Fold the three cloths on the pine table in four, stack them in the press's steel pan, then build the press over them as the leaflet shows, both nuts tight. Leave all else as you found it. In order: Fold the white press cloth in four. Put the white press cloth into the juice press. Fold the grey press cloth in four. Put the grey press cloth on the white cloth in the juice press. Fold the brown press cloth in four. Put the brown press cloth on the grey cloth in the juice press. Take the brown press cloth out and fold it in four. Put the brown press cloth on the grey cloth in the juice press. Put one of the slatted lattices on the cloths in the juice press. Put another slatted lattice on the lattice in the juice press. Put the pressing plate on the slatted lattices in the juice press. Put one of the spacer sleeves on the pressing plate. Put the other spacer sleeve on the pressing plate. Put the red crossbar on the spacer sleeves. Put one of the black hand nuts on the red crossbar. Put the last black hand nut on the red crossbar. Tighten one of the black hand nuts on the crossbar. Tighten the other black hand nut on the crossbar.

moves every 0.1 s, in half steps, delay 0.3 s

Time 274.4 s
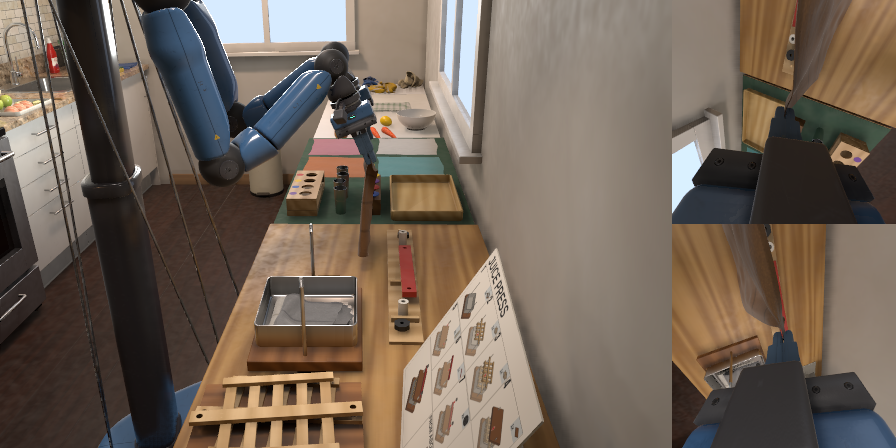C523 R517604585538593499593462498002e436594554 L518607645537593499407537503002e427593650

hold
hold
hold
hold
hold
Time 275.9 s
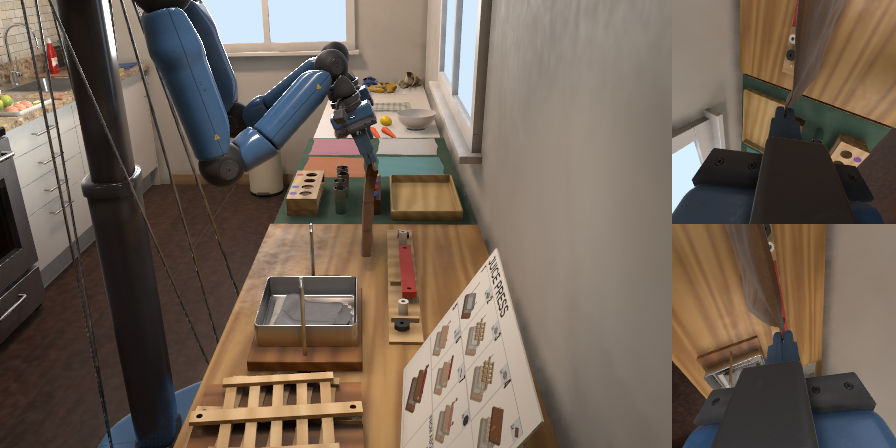C523 R517604585538593499593462498002e436594554 L518607645537593499407537503002e427593650

hold
hold
hold
hold
hold
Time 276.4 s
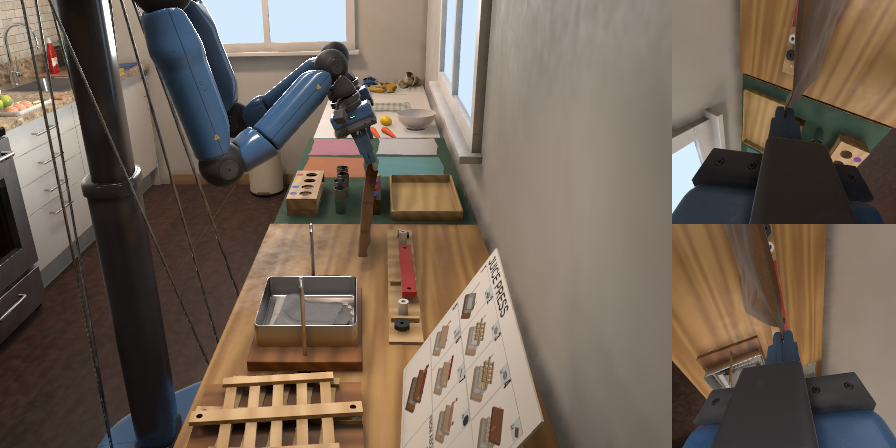C523 R517604585538593499593462498002e436594554 L518607645537593499407537503002e427593650

hold
hold
hold
R499500499
R499500496
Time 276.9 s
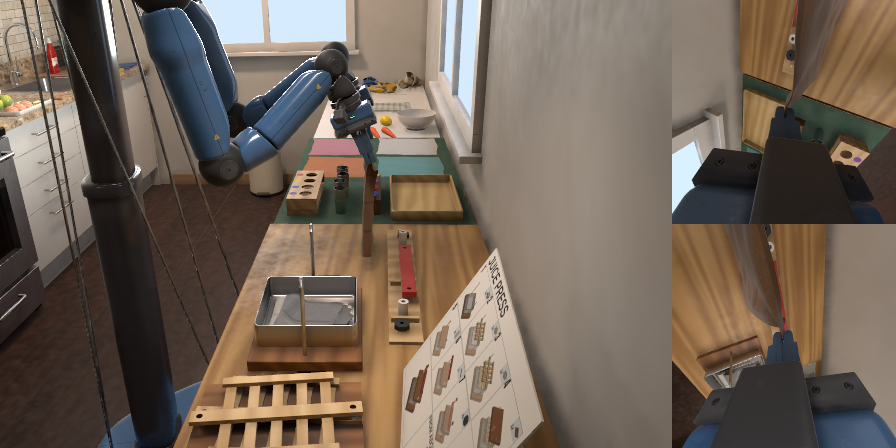C523 R517604585538593499593462498002e436594554 L518607645537593499407537503002e427593650

R500500492
R500500489
R499498487
R499498487
R499500487
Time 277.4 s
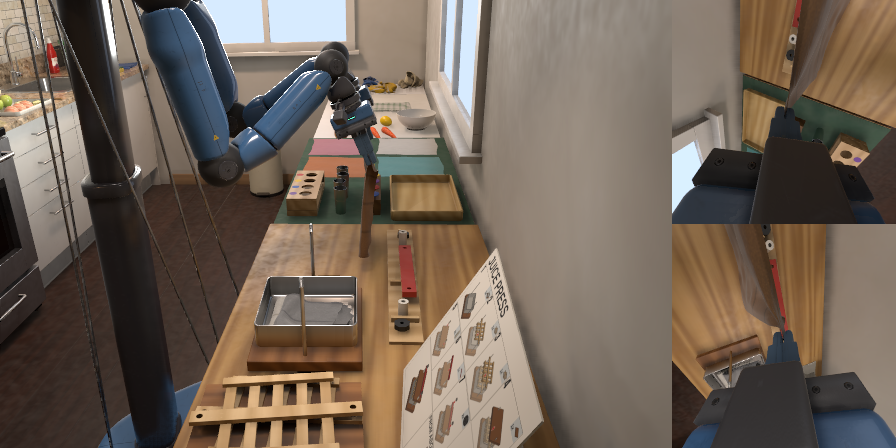C523 R517605584537593499593462498002e436594553 L518607645537593499407537503002e427593650

R499500487500500500500
R499500490
R499500490
hold
hold
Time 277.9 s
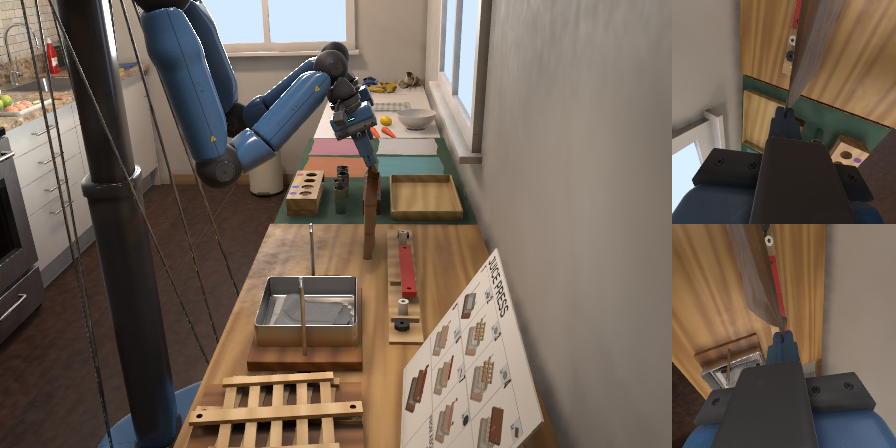C523 R517604581538593500593462498002e435594552 L518607644537593499407537503002e427593650

hold
hold
hold
hold
hold
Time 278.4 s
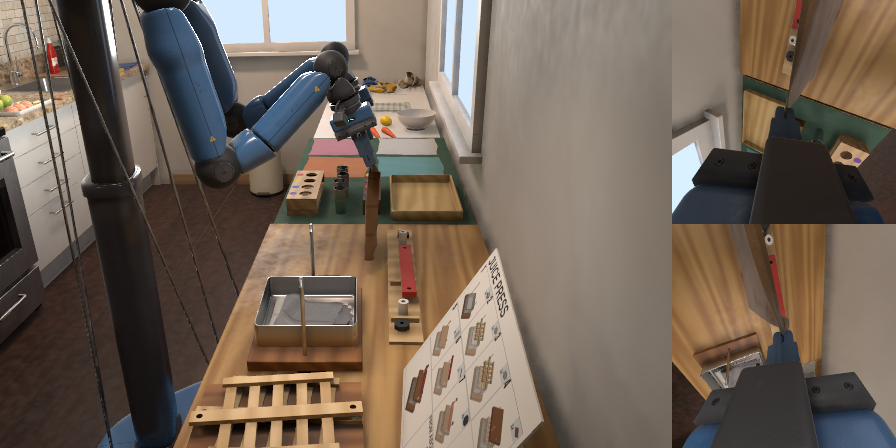C523 R517604580538593500593462498002e435594552 L518607644537593499407537503002e427593650

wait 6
R499500499
R500500500
R500500503
R500500506
hold
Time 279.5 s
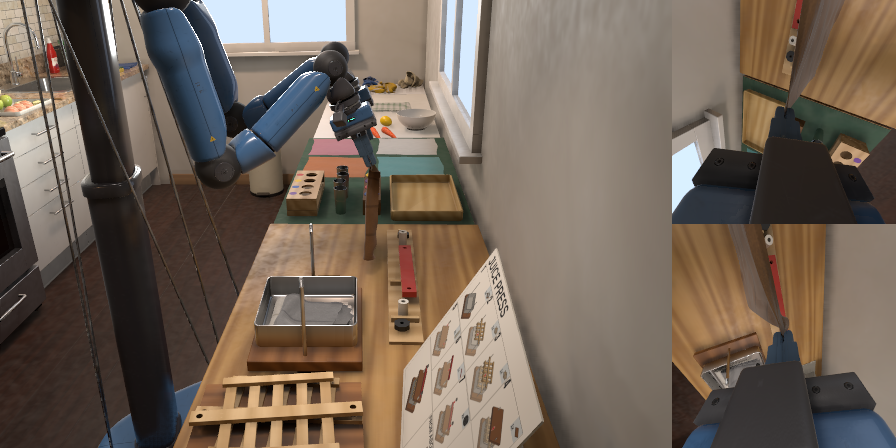C523 R517604581538593500593462498002e435594552 L518607644537593499407537503002e427593650

R500500503
hold
hold
hold
hold
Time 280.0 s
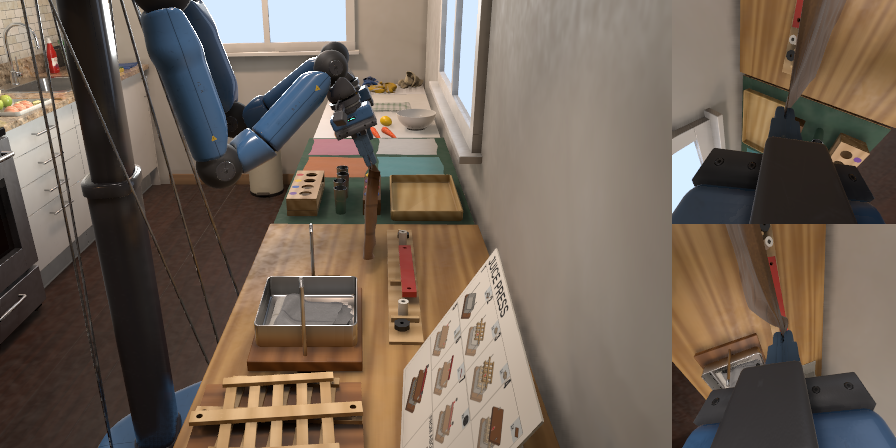C523 R517604582538593499593462498002e435594553 L518607644537593499407537503002e427593650

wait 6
R497510503 L500510506
R496522507 L500520508499500501500
R494530508500500503500 L497528508
R491534508 L496534507501500501500
R484536507500500503500 L489536505501500504500
R476536501501500504500 L480536502
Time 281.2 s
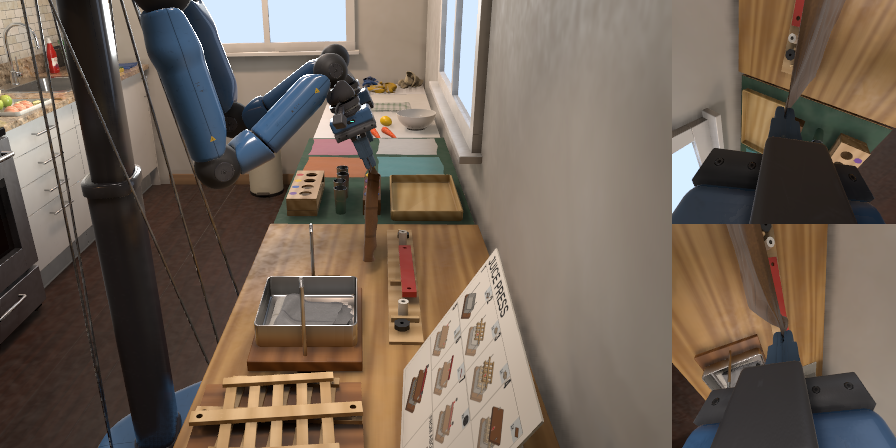C523 R516608583537593499593463498002e433595552 L518610645537593498407537503002e426593650

R469536499500500506500 L470536501500500503500
R463534499500500506500 L463532502500500506500
R462530501 L460530502500500506500
R462528501499500504500 L460530502501500504500
R462528501500500506500 L462528501501500504500
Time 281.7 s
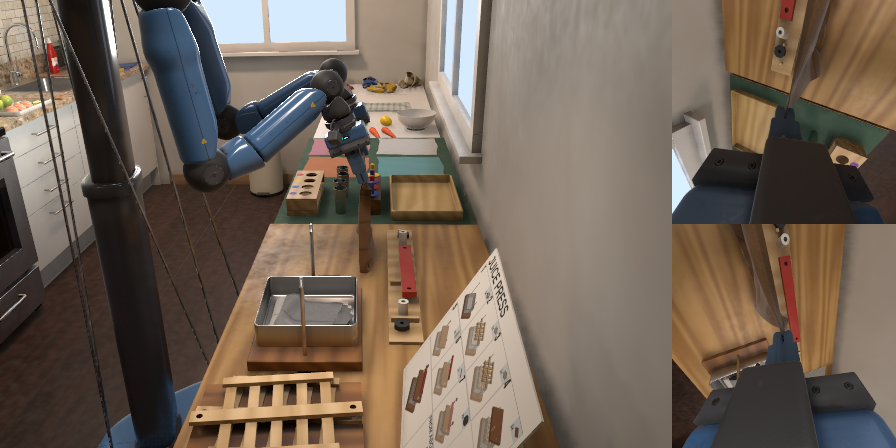C523 R510618584533594499594467498002e426596549 L513621646533594499406533503002e418595651

R462528501500500506500 L462528501500500506500
R460528499500500506500 L462528501
R460528499500500506500 L463528502501500504500
R462530501500500506500 L463530502500500506500
R463532502500500506500 L463530502500500506500
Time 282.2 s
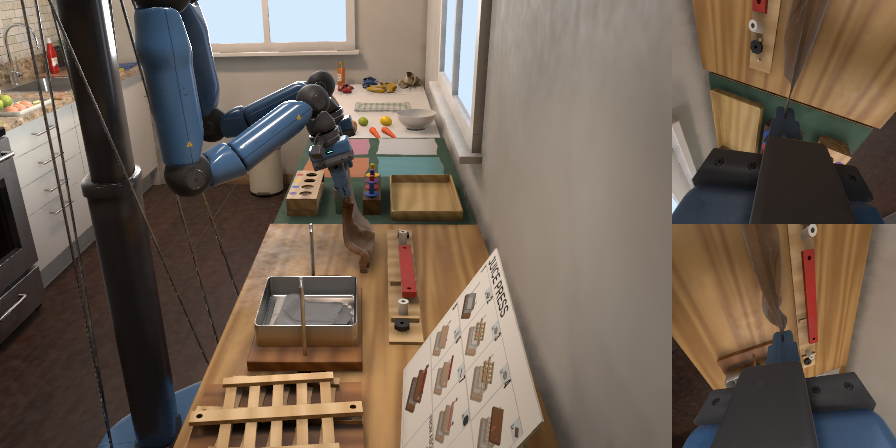C523 R501625584530596499596470498002e420596545 L503628647529596499404529503002e410596651

R465532501500500506500 L463532502500500506500
R465532501501500507500 L463532502501500507500
R465532501501500507500 L463532502501500507500
R465532501500500506500 L465532501500500506500
R463532499500500506500 L465532501500500506500
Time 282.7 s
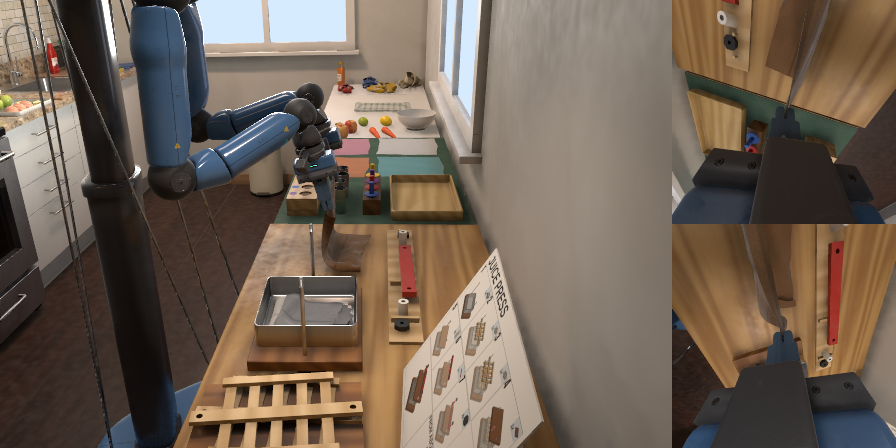C523 R490634585525597499597475498002e413596540 L493636647525597499403525503002e400596651

R463532499500500506500 L465532501501498507500
R465532501500500506500 L466532502500500506500
R466532502501500507500 L466534502500500506500
R466532499501500507500 L465532501500500506500
R466532499500500506500 L465532501501500507500
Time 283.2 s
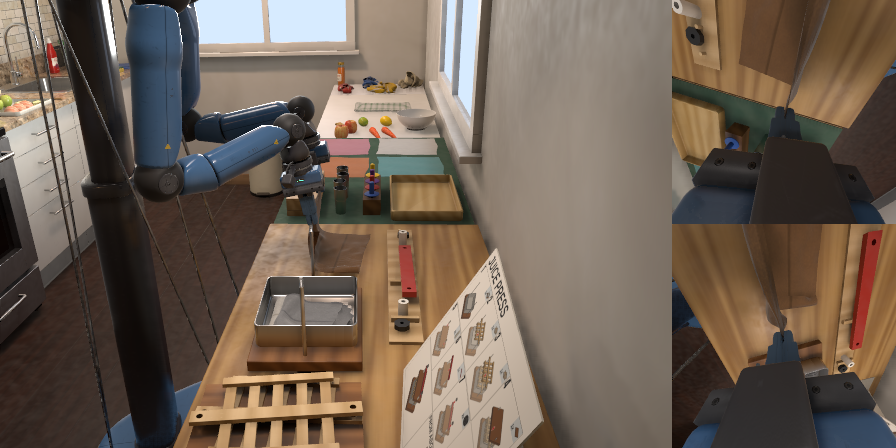C523 R480643585519598499598481498002e408595535 L483646647519598500402519503002e393595652

R465532501500500506500 L466532502501500507500
R465532501500500506500 L466532502500500506500
R469530499500500506500 L469530502500500506500
R475526500500500506500 L473526501
R479520501 L479520501500500503500
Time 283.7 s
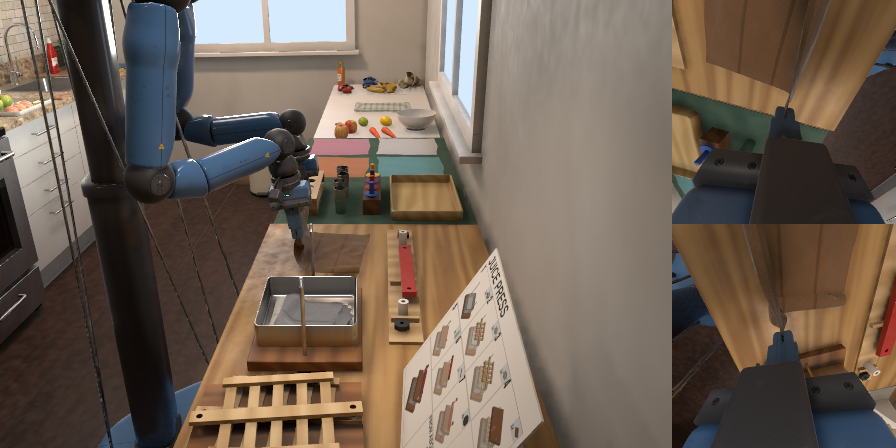C523 R470653585513599500599487498002e404594530 L472656647512599500401512503002e385594652

R484514501500500503500 L484512501500500503500
L493506501
R499500499
L500500500
R500500500
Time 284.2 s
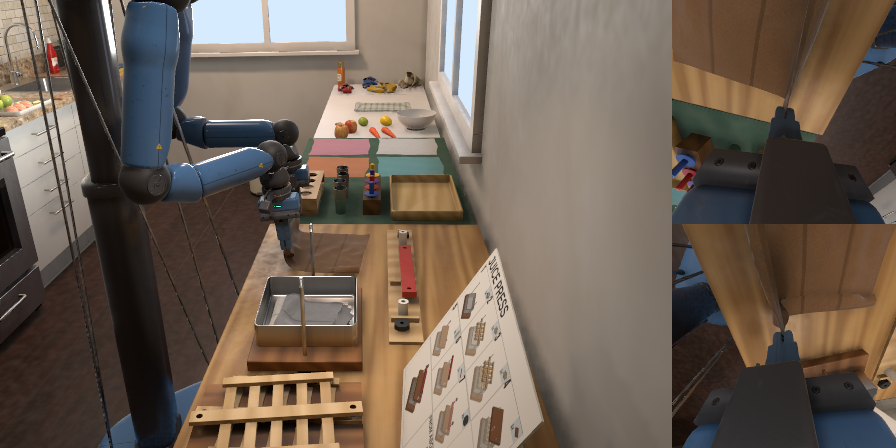C523 R464659585509600500600491498002e403593528 L466661648509600500400509503002e382593652

hold
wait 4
R493506498 L494506500
R486512500 L489512503
R477518500 L483518503500500503500
R473522501 L480520502
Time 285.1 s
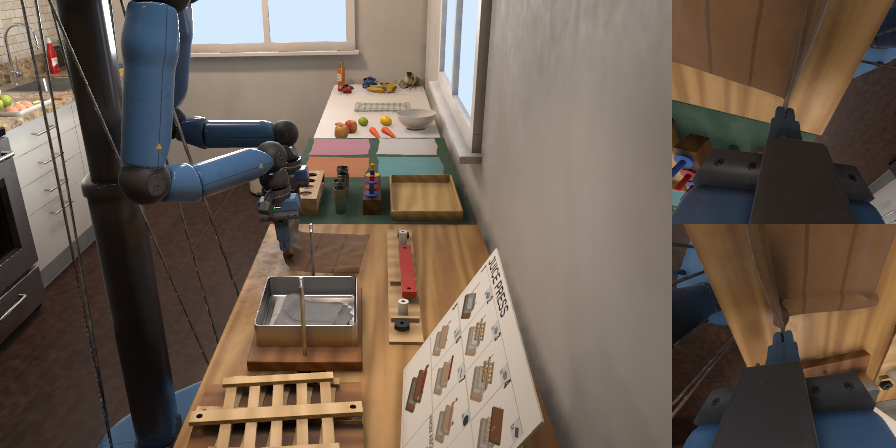C523 R464659585509600500600491498002e403593528 L466662648509600500400509503002e382593652

R469526499 L480520502
R466528499 L480522502500500503500
R463532499 L480524502
R463532499 L482522504500500503500
R467526501 L486518503
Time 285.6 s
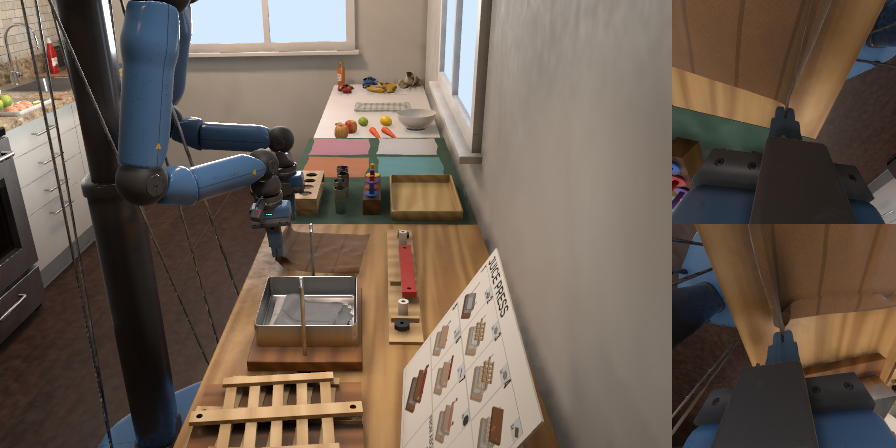C523 R458664586509600500600491498002e403592524 L462666648508600499400508503002e379593652

R472518499500500500513 L491512503501500501500
R482510498
R490502498499500501528 L499500501
R493498498
R497494500501502501516
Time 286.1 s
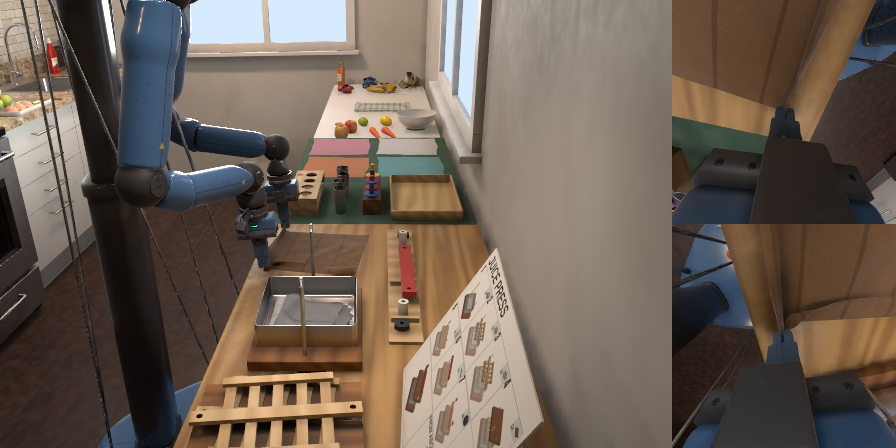C523 R449671586510600500600490498002e405591519 L457672649506600499400506503002e377592652

R503476500501510501500
R510456499501518504504
R518444499501522504500
R525444500501524504500
R531462501501530504500
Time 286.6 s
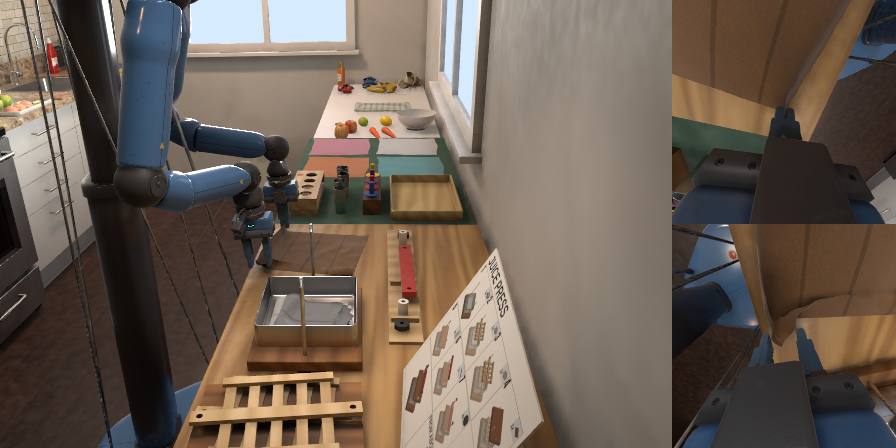C523 R447669586509600500599491494035e405591518 L457672649506600500400506503002e377592652

R534482501500534503500
R538490499500534503500
R541492499501536501503
R545492501501536501500
R548492501500534500500
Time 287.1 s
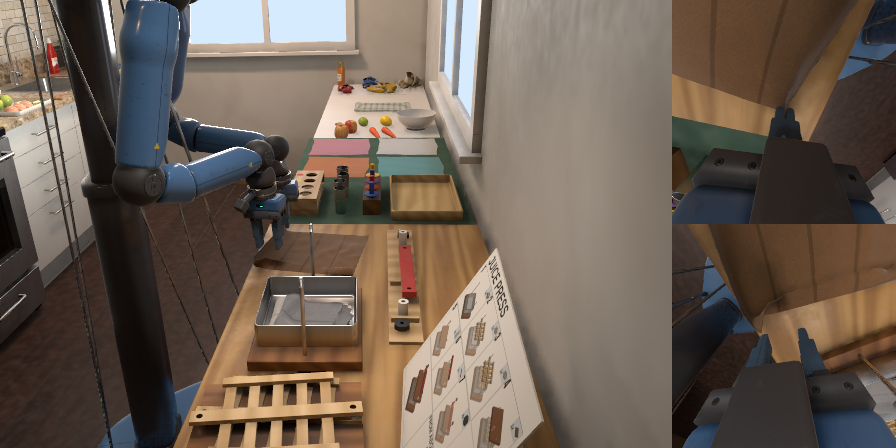C523 R455658586505600500595496468039e403592524 L457672649506600500400506503002e377592652

R549494502500534500500
R551496501500536503500
R551496501500536503500
R551496501501534501500
R549496502501534501500
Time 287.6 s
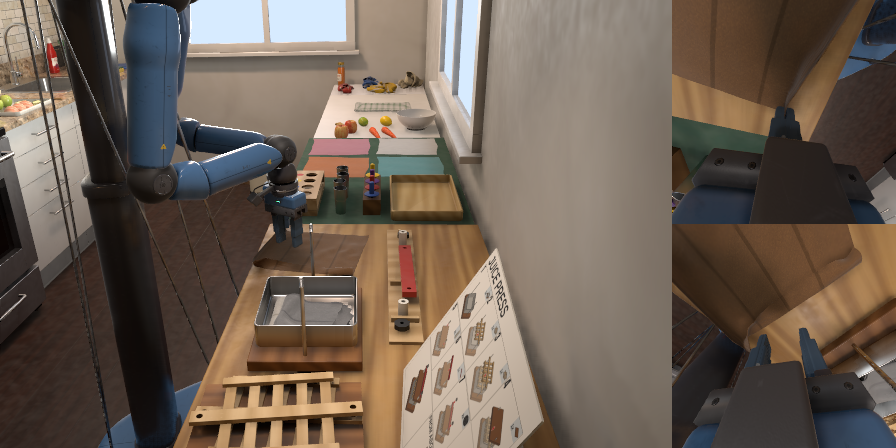C523 R467656586503600500579498439042e406594533 L457672649506600500400506503002e377592652

R548498501500536500500
R545500501500536500500
R544502499500534500500
R544504499500534500500
R542508501500536500500
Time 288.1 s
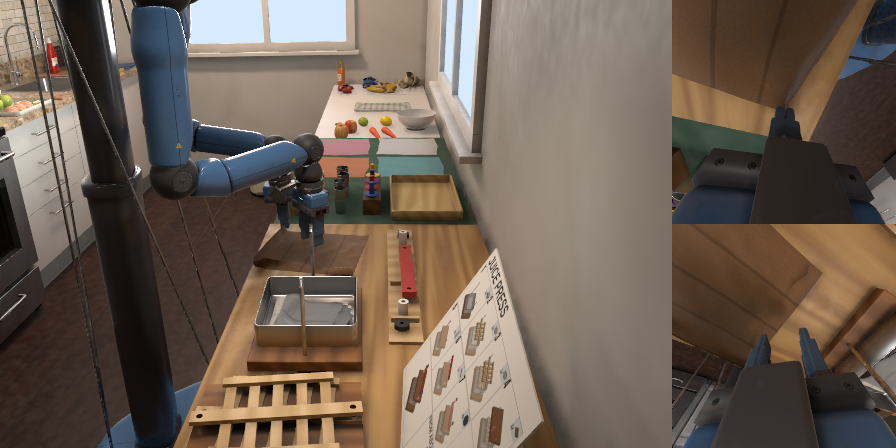C523 R483655586500600500550500414042e417596543 L457672649506600500400506503002e377592652

R542512501500536500500
R541516499500534500500
R541520499500534500500
R541520499499534499500
R535518499499532499500
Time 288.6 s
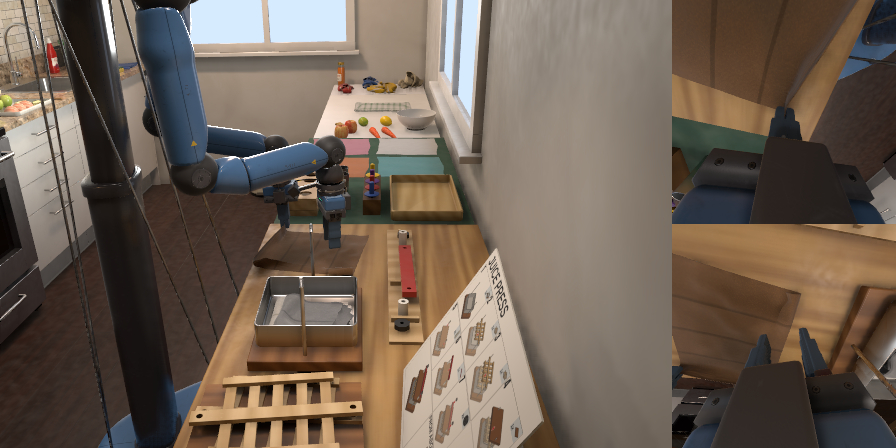C523 R494657586500600500521500402042e424596547 L457672649506600500400506503002e377592652

R531518501501528499500
R524514499501520499500
R516510499500514500500
R508506500500508500500
hold
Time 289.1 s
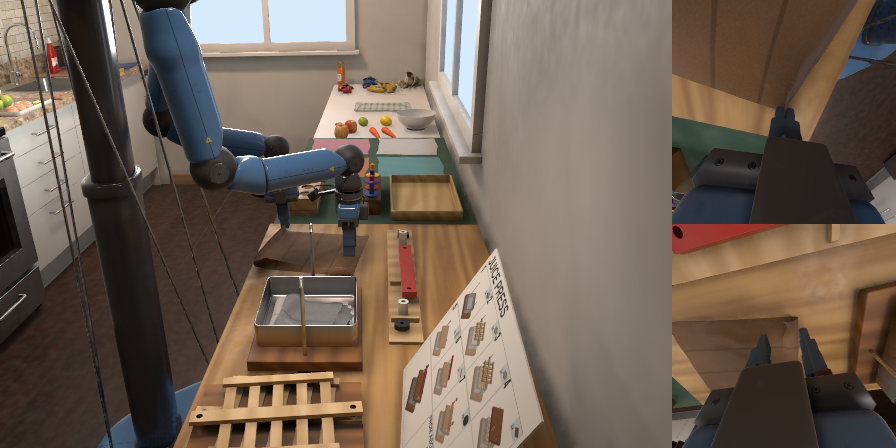C523 R505663586500600500489500401042e434595552 L457672649506600500400506503002e377592652

hold
hold
hold
hold
hold
hold
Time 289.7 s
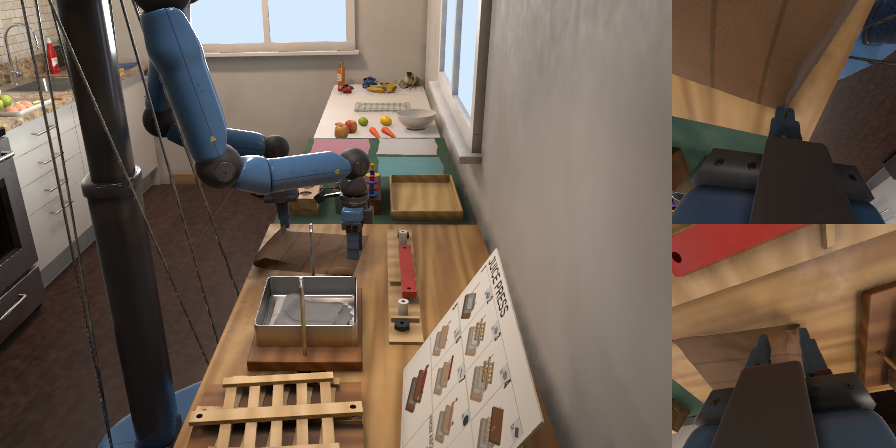C523 R506665586500600500484500401042e435594552 L457672649506600500400506503002e377592652

hold
R496504496
R493508493500502500500
R489512491
R487516490
R489518491500502500500
R492520494
R494520497
R496518499
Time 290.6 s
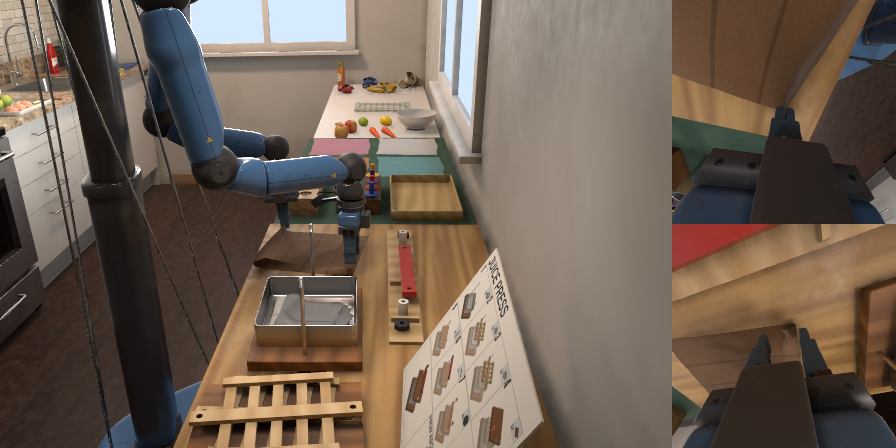C523 R504667584500600500483500401042e433595551 L457672649506600500400506503002e377592652

R497516500
R497514500
R499510501
R499508501
hold
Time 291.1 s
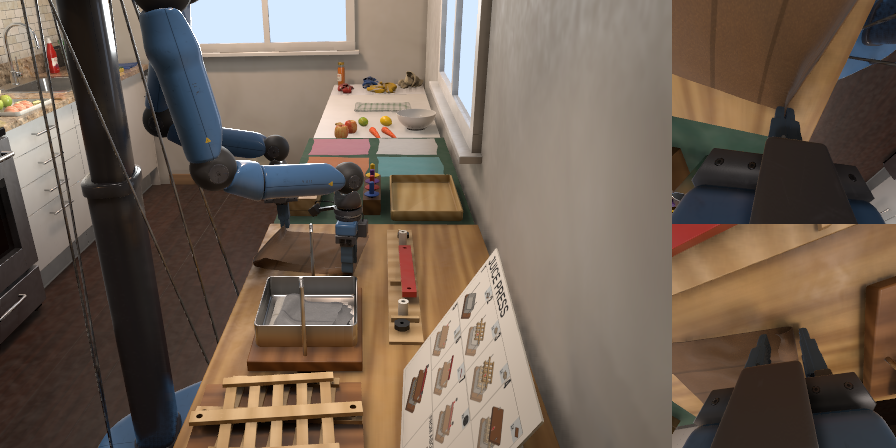C523 R503673583500600500482500402042e432595551 L457672649506600500400506503002e377592652

hold
R500498500500500500495
hold
hold
R500500500500500500495
hold
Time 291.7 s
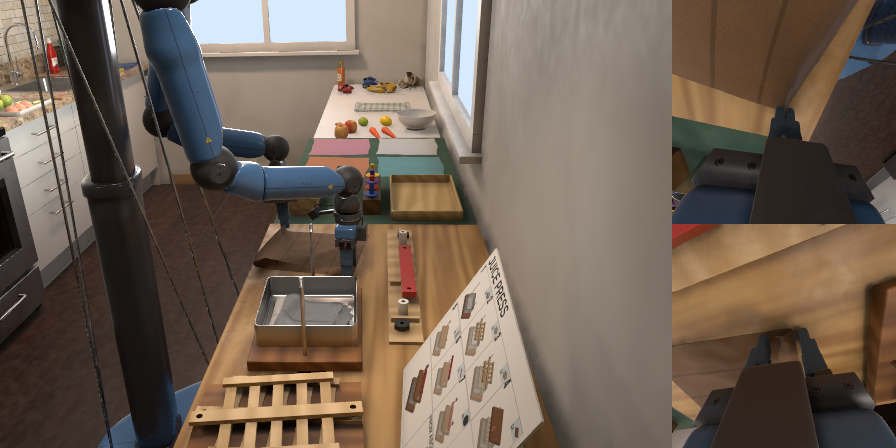C523 R502674584500600500482500402042e433595551 L457672649506600500400506503002e377592652

hold
R500500500500500500495
hold
R500500500500500500495
hold
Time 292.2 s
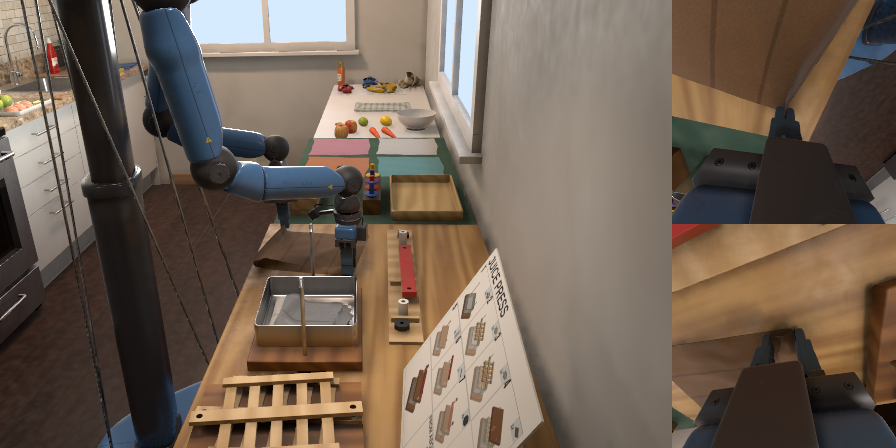C523 R502674584500600500482500402032e433595551 L457672649506600500400506503002e377592652

R500498500500500500497
hold
hold
R499500499500500500495
hold
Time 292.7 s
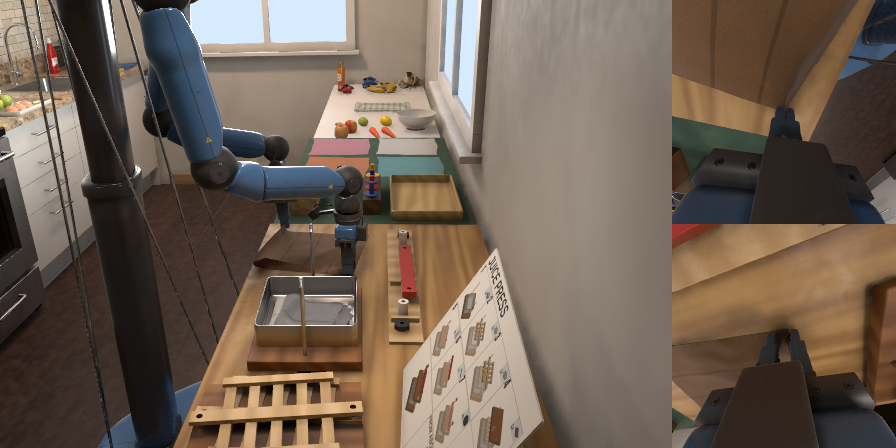C523 R502674584500600500482500402019e433595551 L457672649506600500400506503002e377592652

R500500500500500500497
hold
hold
R500500500500500500497
hold
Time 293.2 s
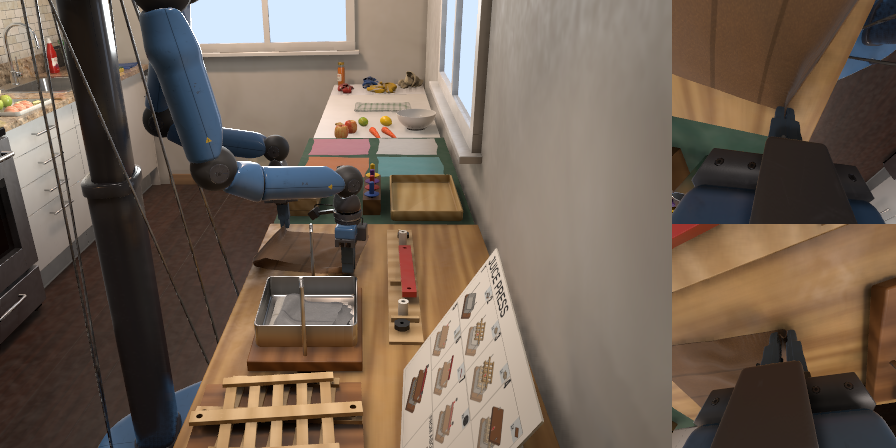C523 R502674584500600500482500402011e433595551 L457672649506600500400506503002e377592652

R500500500500500500497
hold
hold
hold
R500498500500500500497
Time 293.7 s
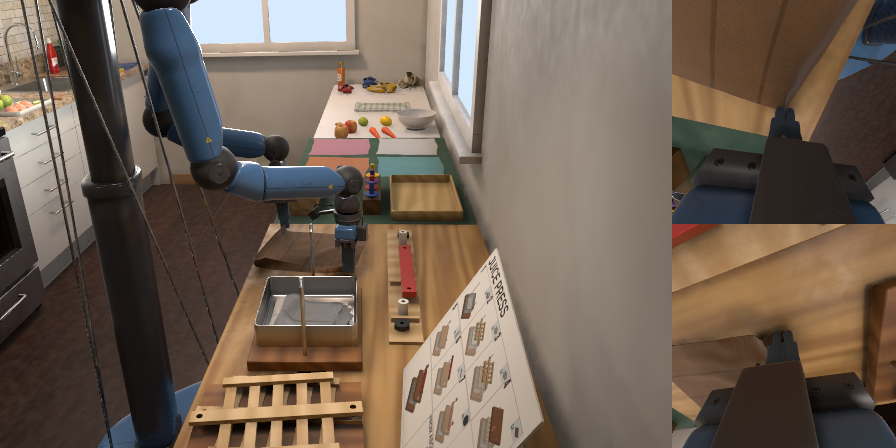C523 R502675584500600500482500402002e433595551 L457672649506600500400506503002e377592652

hold
hold
R500500500500500500505
hold
R500500500
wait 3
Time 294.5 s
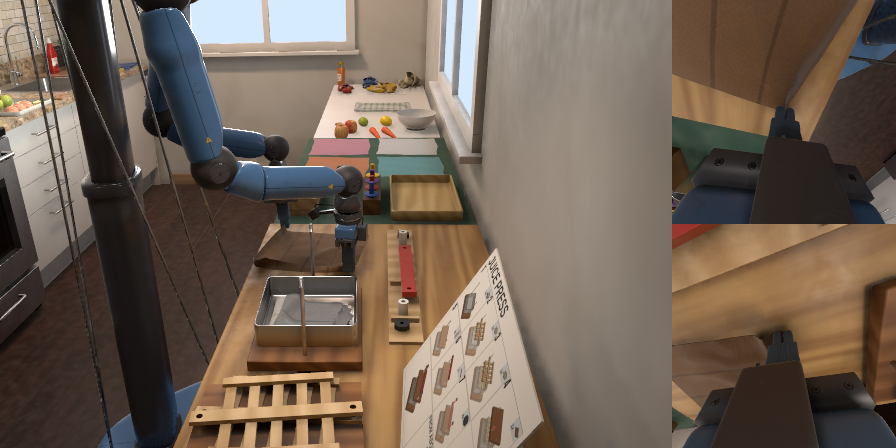C523 R502674584500600500482500402002e433595551 L457672649506600500400506503002e377592652

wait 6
R501498499500500500490
R503498494
R504496493
R504496493
R504496493
R506496492
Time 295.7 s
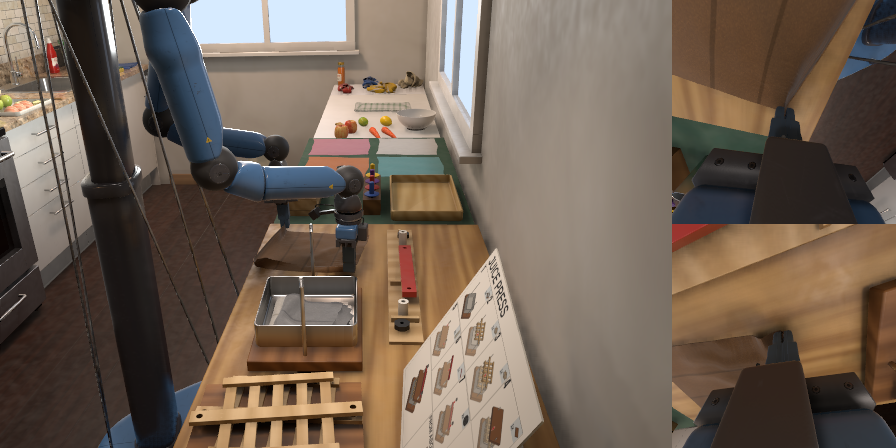C523 R503674583500600500482500402002e433595551 L457672649506600500400506503002e377592652

R506496492
R504496490
R506496489
R506496492
R506496492
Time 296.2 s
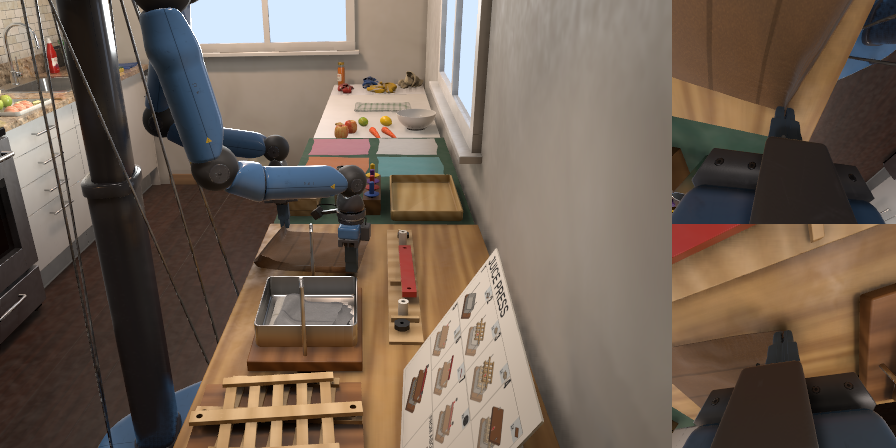C523 R505673580500600500482500402002e433595550 L457672649506600500400506503002e377592652

R504496493
R504496496
R503496497
hold
hold
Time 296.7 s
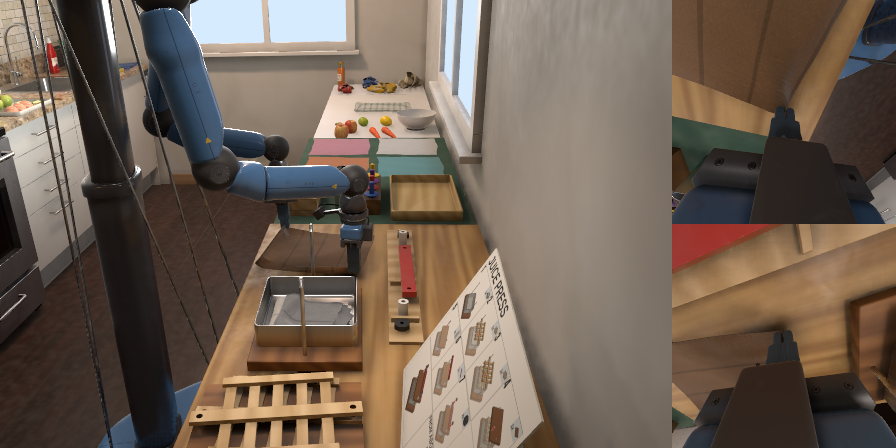C523 R506672578500600500482500402002e434595550 L457672649506600500400506503002e377592652

hold
R500500500
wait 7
R500500497501500499500
R501500496504500499500
R503500494508500500500
R504500493510500499500
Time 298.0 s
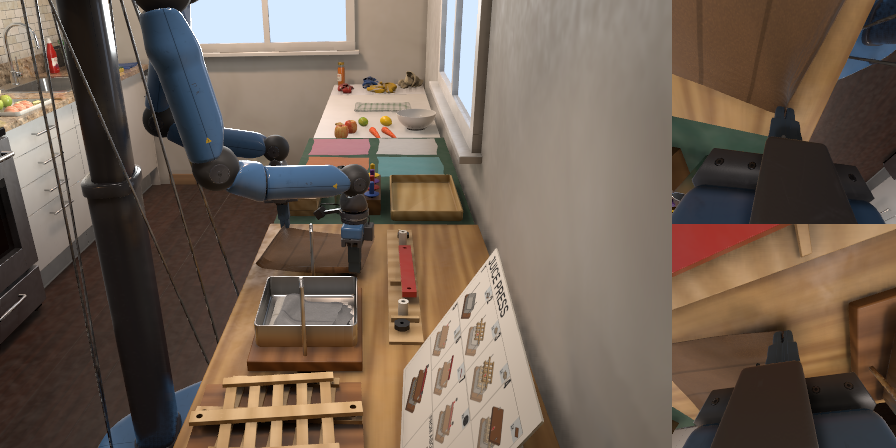C523 R506672578500600500482500402002e433595550 L457672649506600500400506503002e377592652

R504500493511500500500
R504500493511500500500
R506500494513500499500
R506500494513500499500
R504498493510500499500
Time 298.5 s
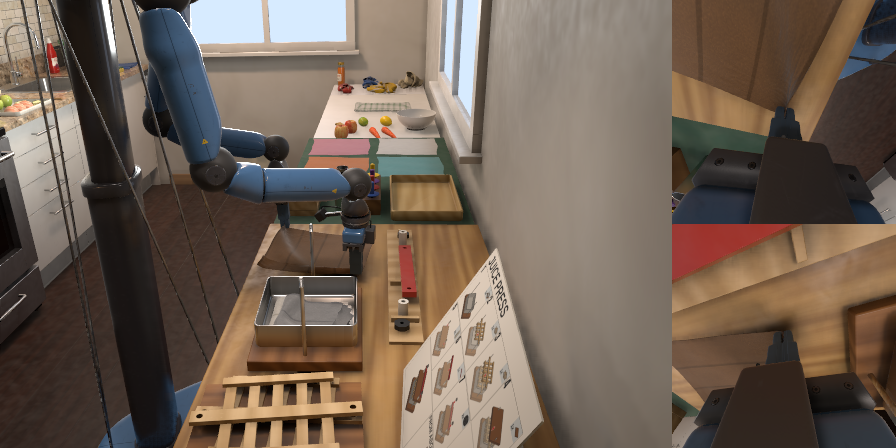C523 R507672577500600509482509402002e433595549 L457672649506600500400506503002e377592652

R503498494508500500500
R503500497508500500500
R503500497
hold
hold
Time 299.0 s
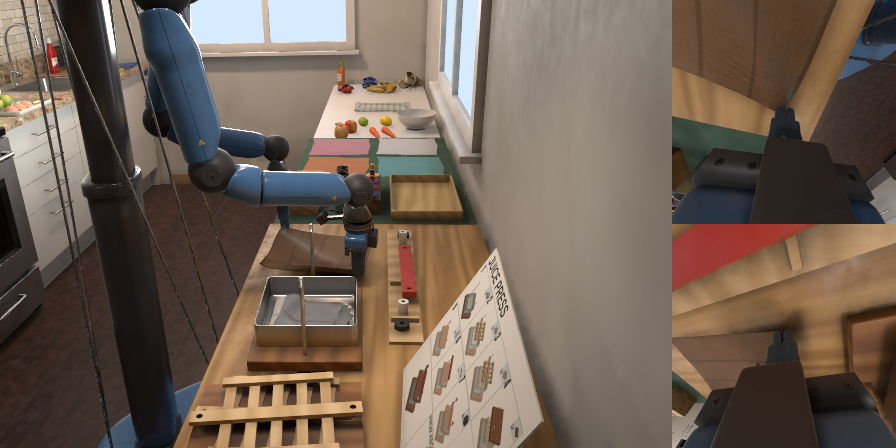C523 R508672575501598520482520404002e432595547 L457672649506600500400506503002e377592652

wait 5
R500500497
hold
R501500496
R504500496
R503500497503500500500
R500502500
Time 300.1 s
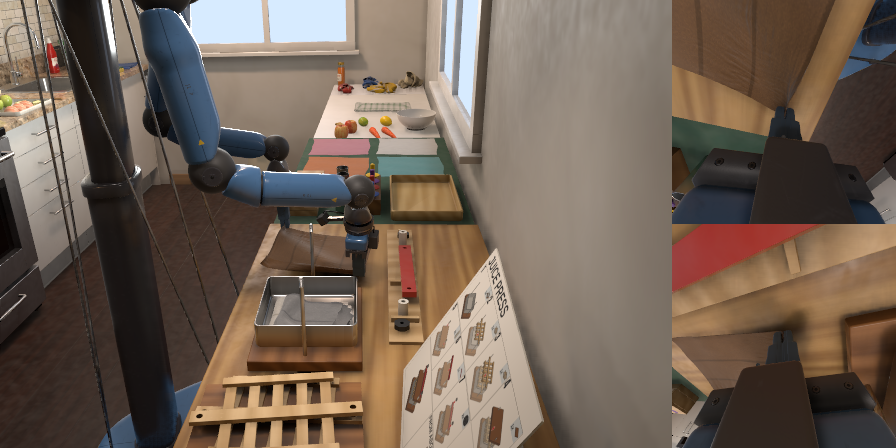C523 R509672575501598520482520404002e432595547 L457672649506600500400506503002e377592652

R499506504503502500500
R497508506504500499510
R497506506504500499507
R497504503503500500519
hold
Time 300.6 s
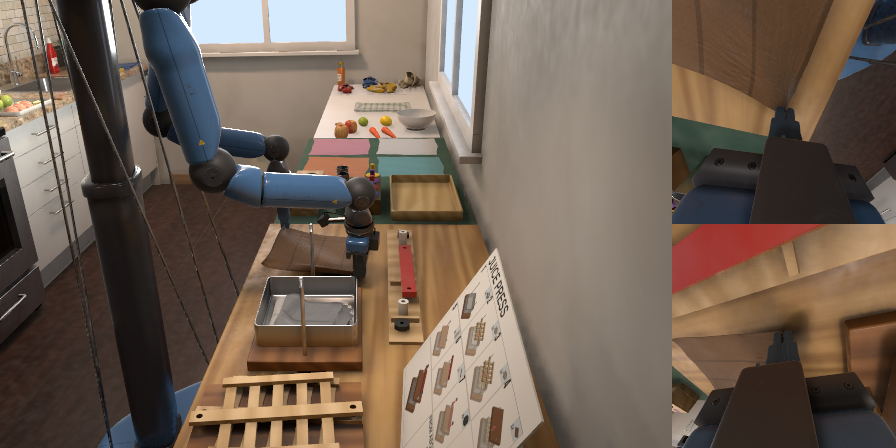C523 R509673574500598522482522404002e433595547 L457672649506600500400506503002e377592652

hold
hold
hold
hold
R499500499500500500512
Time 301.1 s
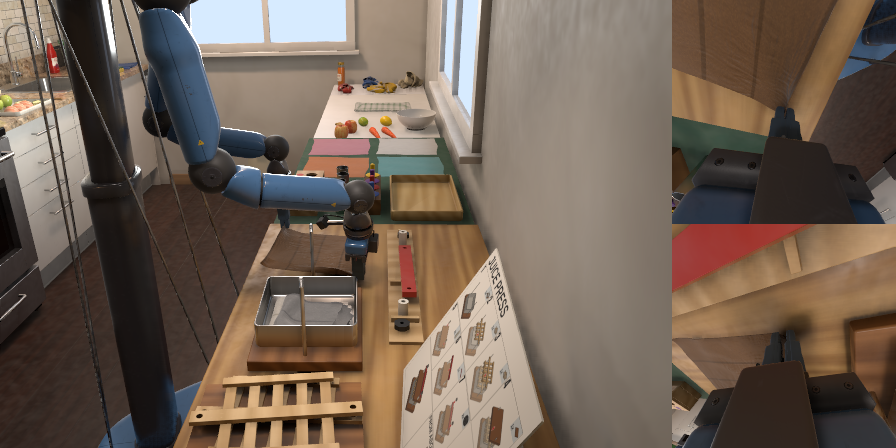C523 R509674575501597524482524405012e432595547 L457672649506600500400506503002e377592652

hold
R501498499
hold
R500498500500500500507
R497492500497500500500
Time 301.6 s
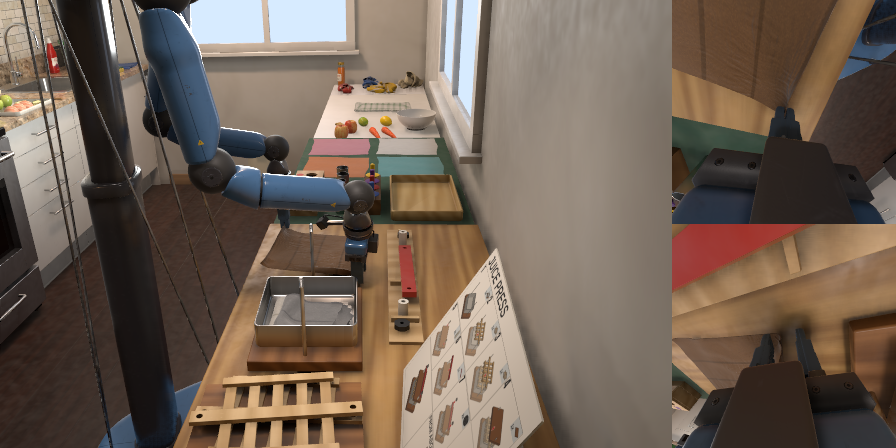C523 R508674575501597524482524405033e432595547 L457672649506600500400506503002e377592652

R497484500496500501500
R496476499493500501500
R494468500492500500503
R494468500492500500500
R496474501492500500500
